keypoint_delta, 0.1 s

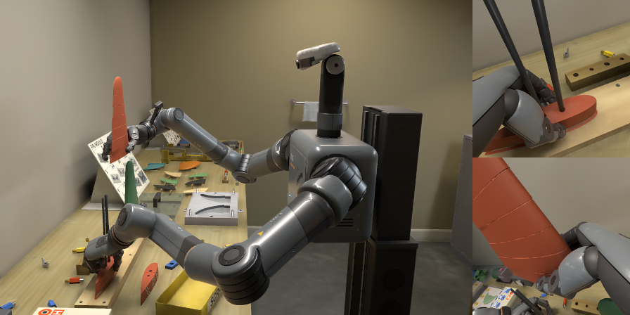R -337 269 1320, 8 39 -92, -99 -4 -10, 25, tips 20 27 125, 26 69 124, 6 69 123, -17 94 121. L -340 551 1125, 0 91 42, 100 0 0, 27, tips 17 -23 124, 25 -66 125, 6 -66 124, -14 -43 56. Base. Camera 610, 0 21 98, 100 -2 0

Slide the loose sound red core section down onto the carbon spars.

R500500500485499499514500502t503523493i499490498m500490497r500500500 L499508501486500500515500499t502473492i499514496m500512495r500500500 B500500500
